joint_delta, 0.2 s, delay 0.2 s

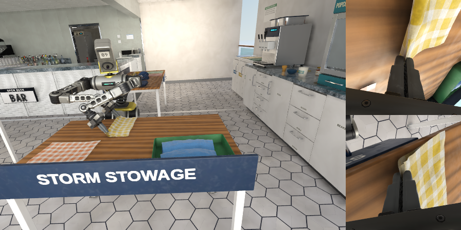R joints 83 24 -102 132 60 -47 115, 251 82 837, -1 64 -77, -1 77 64, 2. L joints 93 -2 -113 64 75 -101 61, 530 85 836, 20 62 -76, 0 77 63, 2. Torso joints 320. Base. Camera 1621 593 1377, -93 -4 -38, -2 100 -6

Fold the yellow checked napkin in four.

R493521493508494509489498 L492481499478496498499498 B500500500
